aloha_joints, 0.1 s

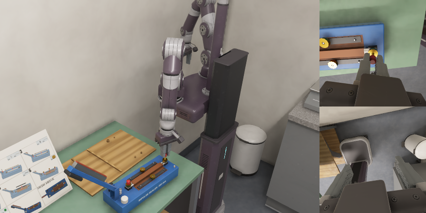R joints 20 17 -8 144 0 26 -21, 303 -279 253, 0 0 -100, 0 -100 0, 94. L joints 123 0 60 109 1 11 -144, -71 387 123, 1 -1 -100, -33 -94 0, 15. Torso joints 777. Base. Camera -788 1408 1127, 51 -69 -51, -78 -62 5
[2.155, 0.008, 1.050, 1.905, 0.010, 0.186, -2.505, 0.16, 0.357, 0.305, -0.137, 2.512, 0.001, 0.462, -0.358, 1.00, 0.777, 0.000, 0.000, 0.000]

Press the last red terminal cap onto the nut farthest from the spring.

[2.155, 0.024, 1.062, 1.893, 0.010, 0.168, -2.506, 0.00, 0.357, 0.305, -0.137, 2.512, 0.001, 0.462, -0.358, 1.00, 0.778, 0.000, 0.000, 0.000]
